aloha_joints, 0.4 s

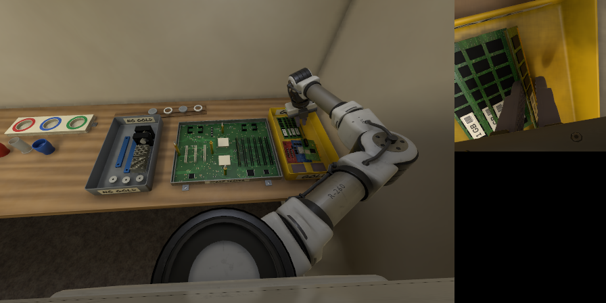R joints 65 92 -100 77 -105 84 13, 783 -351 852, 1 -34 -94, 1 -94 34, 14. Torso joints 629. Base. Head -2 54. Camera 243 -3 1410, 58 -2 -81, -4 -100 0
[1.131, 1.611, -1.749, 1.341, -1.834, 1.470, 0.228, 0.13, 0.629, 0.000, 0.000, 0.000, -0.039, 0.951]

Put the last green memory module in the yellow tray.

[1.138, 1.641, -1.728, 1.358, -1.811, 1.496, 0.226, 0.13, 0.629, 0.000, 0.000, 0.000, -0.039, 0.950]
